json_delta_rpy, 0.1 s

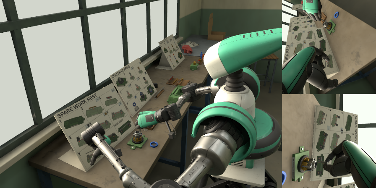R 451 -20 120, 55 -47 -69, 73 68 13, 0, tips 16 37 124, 16 56 126, 6 44 68, -10 41 61, -22 40 55. L 496 283 147, 42 7 -91, -2 100 6, 39, tips 15 -10 125, 15 -83 126, 6 -44 74, -10 -40 66, -22 -39 59. Base. Camera -14 896 782, 40 -81 -42, -90 -43 -3

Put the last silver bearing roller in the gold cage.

{"right": {"position": {"x": 1.7, "y": 0.0, "z": -7.1}, "rotation": {"roll": -0.2, "pitch": -0.2, "yaw": 0.5}, "index": {"index_x": 0.2, "index_y": -1.0, "index_z": -0.3}}}
